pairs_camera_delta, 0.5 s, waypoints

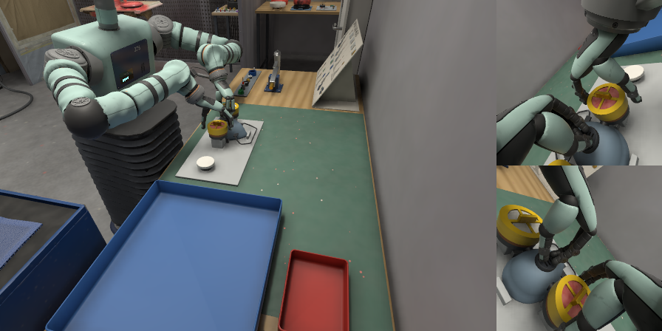R -105 -132 942, 3 78 62, 100 -1 -4, 77, tips 13 -6 104, 18 84 105, 3 84 105. L -86 -180 992, -11 87 49, -73 -40 55, 5, tips 13 -31 105, 17 -49 105, 4 -47 104. Base. Camera 1410, -3 -78 -62

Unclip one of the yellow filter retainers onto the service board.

R: position x=+0 y=+1 z=+1 rotation rx=+0.1 ry=+0.2 rz=-0.1 grip=-1 thumb thumb_x=+0 thumb_y=-1 thumb_z=+0 index index_x=+0 index_y=+0 index_z=+0 middle middle_x=+0 middle_y=+0 middle_z=+0 | L: position x=+0 y=+10 z=+9 rotation rx=+0.3 ry=+0.1 rz=-0.2 grip=+1 thumb thumb_x=+0 thumb_y=+0 thumb_z=+0 index index_x=+0 index_y=+0 index_z=-1 middle middle_x=+0 middle_y=-1 middle_z=+2 | base forward=+0 left=+0 turn_left=+0.0
